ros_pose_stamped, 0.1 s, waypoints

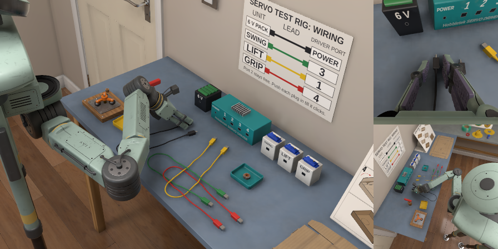R 690 -18 28, 68 0 -74, 1 -100 0, 28. Base. Camera 137 -1165 1013, 35 70 -62, 90 -44 0
pose: {position: {x: 0.6896, y: -0.0180, z: 0.0283}, orientation: {x: -0.931, y: -0.004, z: -0.364, w: 0.001}}
gripper: {position: 0.0284}
base: {forward: 0.0000, left: 0.0000, turn_left: 0.000}

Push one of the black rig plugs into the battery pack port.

pose: {position: {x: 0.6894, y: -0.0172, z: 0.0248}, orientation: {x: -0.933, y: -0.002, z: -0.361, w: -0.003}}
base: {forward: -0.0006, left: -0.0003, turn_left: 0.000}
